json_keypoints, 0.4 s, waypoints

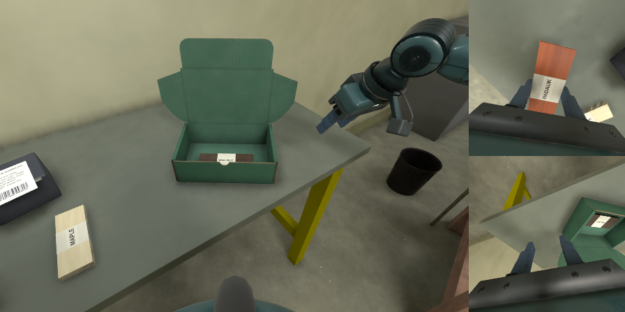R 535 -219 153, 41 21 -89, -42 91 1, 50. L 234 458 55, -1 0 -100, 97 -25 -1, 55. Base. Head 0 42. Camera 113 0 436, 74 0 -67, 0 -100 0
{"right": {"points": [485.7, -243.8, 259.1, 550.0, -250.7, 152.2, 520.6, -187.5, 153.2]}, "left": {"points": [235.5, 457.9, 175.5, 270.5, 448.4, 55.1, 197.9, 467.1, 55.9]}, "base": [0.0, 0.0, 0.000], "head": [0.001, 0.731]}

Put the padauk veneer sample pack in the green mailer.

{"right": {"points": [485.8, -244.0, 259.1, 550.0, -250.8, 152.1, 520.6, -187.6, 153.1]}, "left": {"points": [283.1, 400.5, 237.9, 315.9, 392.9, 117.6, 247.8, 407.8, 118.3]}, "base": [0.1, 0.0, 0.000]}
